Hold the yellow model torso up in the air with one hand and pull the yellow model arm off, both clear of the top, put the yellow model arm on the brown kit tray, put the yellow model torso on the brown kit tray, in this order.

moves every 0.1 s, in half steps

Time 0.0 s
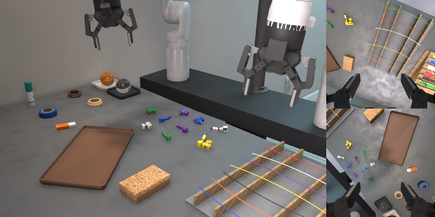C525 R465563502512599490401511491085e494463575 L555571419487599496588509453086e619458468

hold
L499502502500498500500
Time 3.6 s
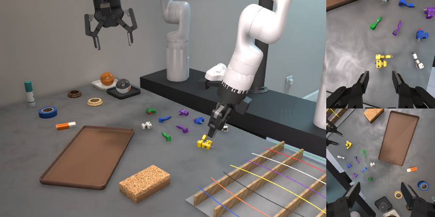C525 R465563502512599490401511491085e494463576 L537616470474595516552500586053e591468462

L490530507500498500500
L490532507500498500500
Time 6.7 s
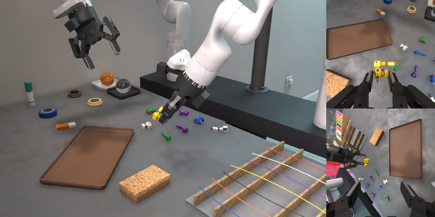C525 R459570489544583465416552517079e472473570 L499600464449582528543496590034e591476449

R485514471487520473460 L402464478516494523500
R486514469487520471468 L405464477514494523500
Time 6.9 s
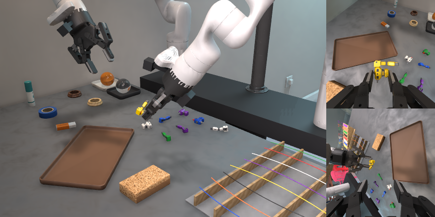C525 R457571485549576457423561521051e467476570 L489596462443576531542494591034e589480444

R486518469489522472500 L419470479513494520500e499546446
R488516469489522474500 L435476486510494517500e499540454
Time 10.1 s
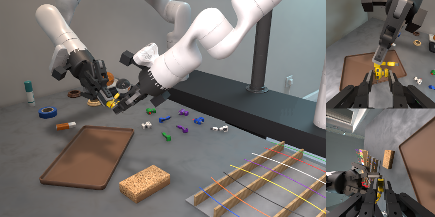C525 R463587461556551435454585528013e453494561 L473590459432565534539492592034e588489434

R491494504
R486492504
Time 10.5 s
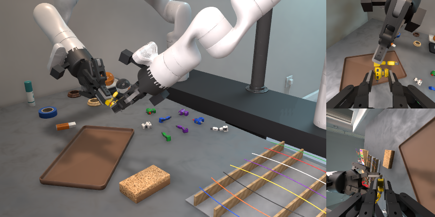C525 R462586462557551436455585528013e453494561 L472590459431564534539492592034e588489434

R477488506
R475486507
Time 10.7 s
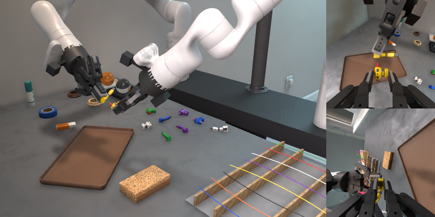C525 R459584463556552435454585528013e452493563 L473591458432564534538492592034e588489434

R483488508
R481488509
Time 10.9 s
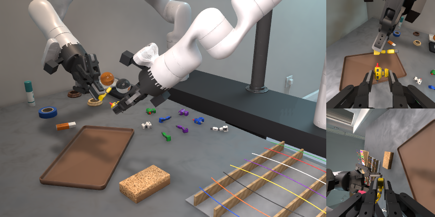C525 R457583464556552435454585528013e452493563 L473590459432565534539492592034e588489434

R477486508
R489492503
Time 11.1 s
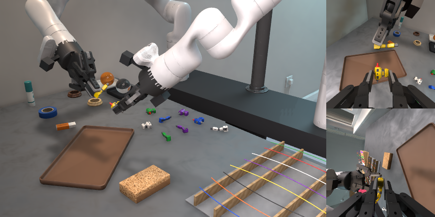C525 R455581464556552435454585528013e451493564 L473590459432565534539492592034e588489434

R498498499
hold
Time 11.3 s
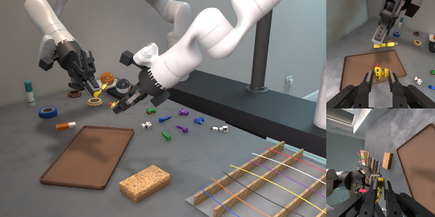C525 R455581464556552435454585528013e451493564 L473590459432565534539492592034e588489434

hold
R499504502501500504500
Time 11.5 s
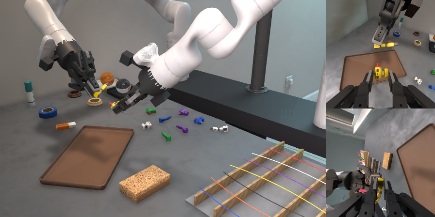C525 R455582464556552435454584528013e451493564 L473590459432565534539492592034e588489434

R497510503502500509500
R497516503504500516500
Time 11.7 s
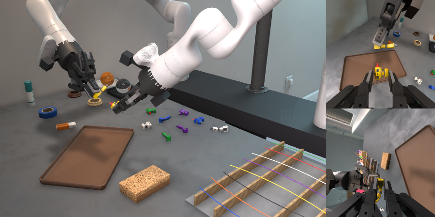C525 R455583465554555436451582528013e452492564 L473590459432565534539492592034e588489434

R495522505506502523500
R493528509509502527500
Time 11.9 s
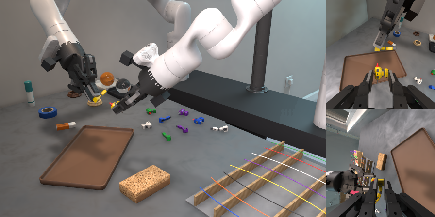C525 R454586465548561437444577531013e455490564 L473590459432565534539492592034e588489434

R489534509510502532500e549470487
R491538510510500536500
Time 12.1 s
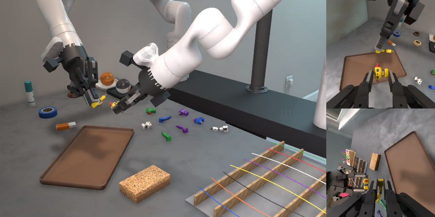C525 R453590466540568439435568533013e459487562 L473590459432565534539492592034e588489434

R491536510510500536500
R489534509510502536500
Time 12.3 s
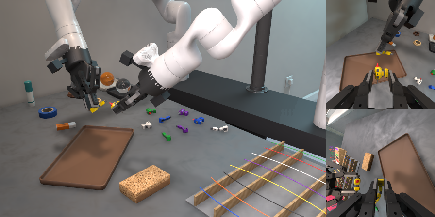C525 R452594468531575442426557536013e465484561 L473590459432565534539492592034e588489434

R488536511510502536500
R491536510508502536500
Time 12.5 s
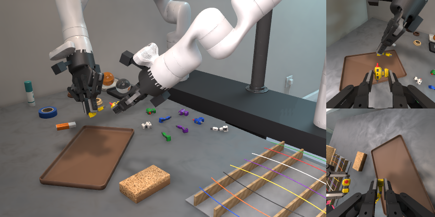C525 R451598469520581445420546538013e470482560 L473590459432565534539492592034e588489434

R489536509508502536500
R491536510510502536500
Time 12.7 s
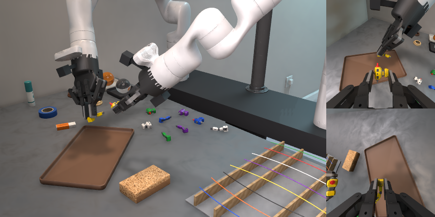C525 R449602470509584447415534540013e475480558 L473590459432565534539492592034e588489434

R491536510511502534500
R491540510511502534500
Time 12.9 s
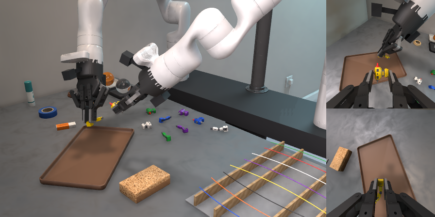C525 R448606471498587451411521541013e481480555 L473590459432565534539492592034e588489434

R488546511510502536500
R493554509508500529500
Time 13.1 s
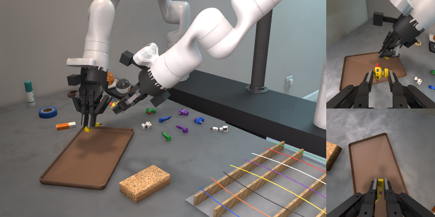C525 R447611472487588454409508542013e486480551 L473590459432565534539492592034e588489434

R494558507506500523500
R496554505
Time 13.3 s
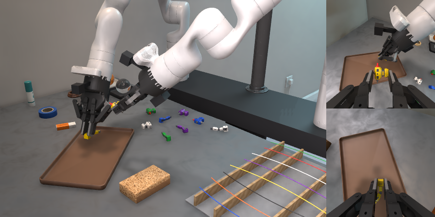C525 R446617473481588456409501542013e488483547 L473590459432565534539492592034e588489434

R504542501501502504500
R500532500
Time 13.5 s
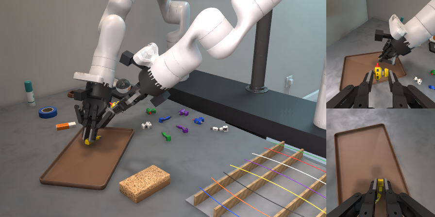C525 R447621473479587456409500542013e487486546 L473590459432565534539492592034e588489434

R500524500500500500521
R498514499
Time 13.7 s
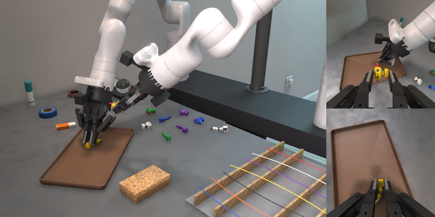C525 R446624473479587456409500543013e485488545 L473590459432565534539492592034e588489434

hold
hold
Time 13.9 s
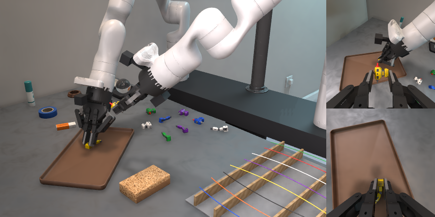C525 R446624472479587456409500542015e484488545 L473590459432565534539492592034e588489434

hold
hold
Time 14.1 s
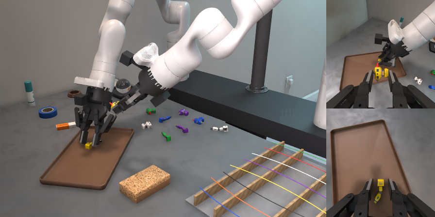C525 R447624473479587456409500542034e484488545 L473590459432565534539492592034e588489434

hold
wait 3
R502488507 L496506499497500495500
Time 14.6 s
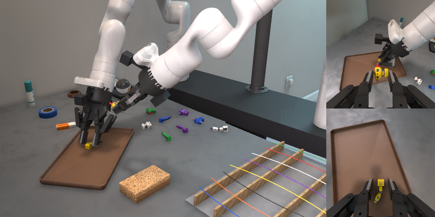C525 R447624473479587456409500542034e484488545 L473590459432565534539492592034e588489434

R506474514 L492514500495500490500
R509460521 L487522501492500485500
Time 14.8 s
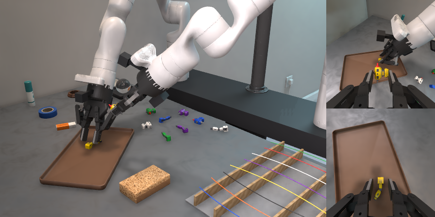C525 R447621474479587456409500542034e485485547 L472592459434567533539492592034e585488438

R513456527 L485532496489498480500
R515452535 L480540496486498475500
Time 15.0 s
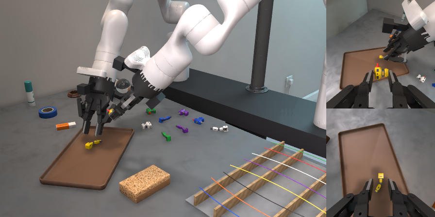C525 R449616477479587456409500542034e488481550 L470595458439573530537493592034e579487444

R519450543 L476542495484498470500
R524448553 L476544495482498470500
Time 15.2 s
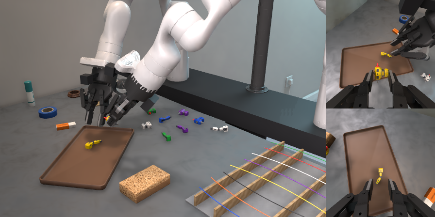C525 R451611482479587456409500542034e490476555 L468600458447580526536494593034e570487453

R527446558 L476546495482498470500
R524452555 L476552495482498470500
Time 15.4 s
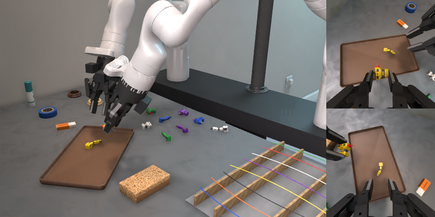C525 R454605488479587455409500542034e494470562 L465605457456587520535496593034e561490462

R518464545 L476556495482498470500
R514474531 L484562498486498477500
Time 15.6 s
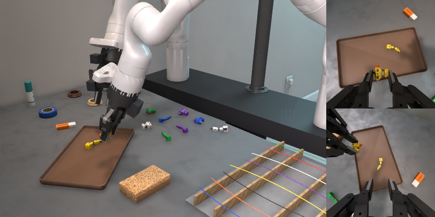C525 R456600493479587455409500542034e497466567 L463610456466593514534499594034e553496470

R510484522 L490562499492498485500
R505492510 L496554499
